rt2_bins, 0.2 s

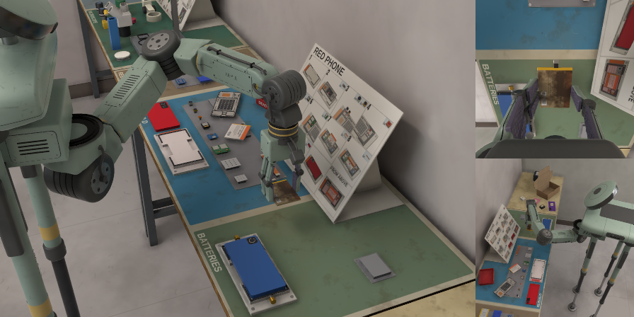R 660 -31 101, 0 0 -100, 99 17 0, 57. Base. Camera 390 -1055 889, 14 82 -56, 98 -18 -3

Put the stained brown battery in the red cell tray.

0 128 128 128 128 128 128 153 129 158 128
